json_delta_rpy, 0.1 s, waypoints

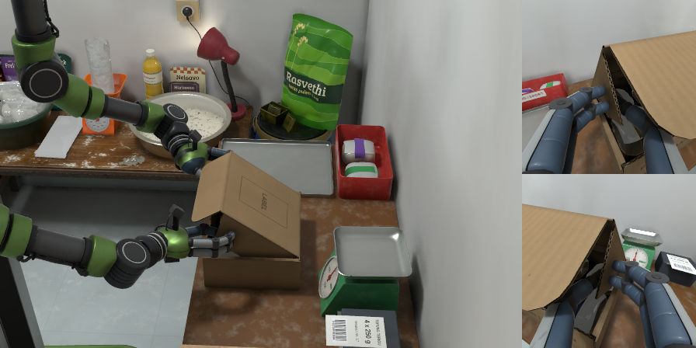R 465 -46 142, 94 29 -17, 32 -93 20, 2, tips 0 -10 145, 12 12 147, -12 5 145. L 482 172 142, 89 -42 -17, -45 -87 -20, 2, tips 0 10 144, 12 -13 147, -12 -6 145. Base. Camera 517 -1112 1098, 2 80 -60, 100 -2 0

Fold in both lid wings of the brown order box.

{"right": {"position": {"x": -0.3, "y": 2.7, "z": -3.8}, "rotation": {"roll": -0.4, "pitch": 0.3, "yaw": 0.7}, "grip": 0.00, "thumb": {"thumb_x": 0.0, "thumb_y": 7.9, "thumb_z": -4.0}, "index": {"index_x": 0.0, "index_y": -13.3, "index_z": -4.1}, "middle": {"middle_x": 0.0, "middle_y": -2.0, "middle_z": -1.0}}, "left": {"position": {"x": -0.8, "y": -2.9, "z": -4.4}, "rotation": {"roll": 0.5, "pitch": 0.4, "yaw": -0.8}, "grip": 0.00, "thumb": {"thumb_x": 0.0, "thumb_y": -5.8, "thumb_z": -2.5}, "index": {"index_x": 0.0, "index_y": 13.0, "index_z": -4.4}, "middle": {"middle_x": 0.0, "middle_y": 1.5, "middle_z": -0.5}}, "base": {"forward": 0.1, "left": -0.4, "turn_left": 0.1}}
